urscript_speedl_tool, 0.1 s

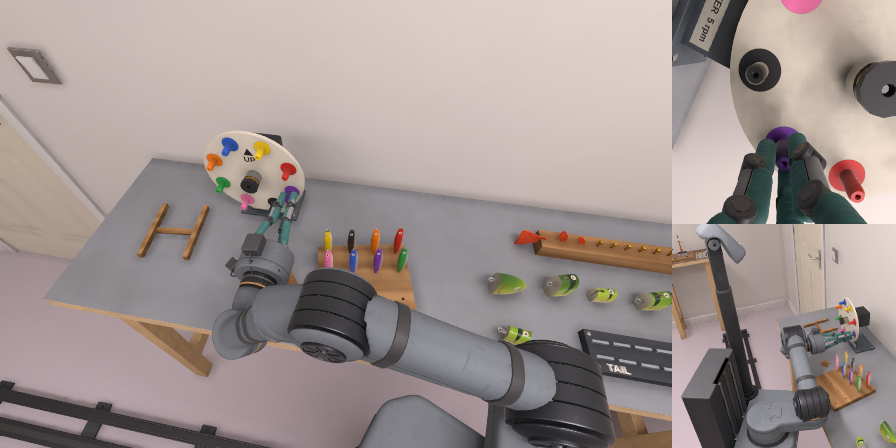R -104 537 482, 18 -1 98, -93 -32 17, 13. Base. Camera 668, 0 79 61, 100 0 0

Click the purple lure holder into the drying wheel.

speedl(in_tool([0.004, -0.004, 0.029, 0.00, 0.00, 0.00]), a=5)
rq_move(255)
set_base([0.000, 0.000, 0.00])
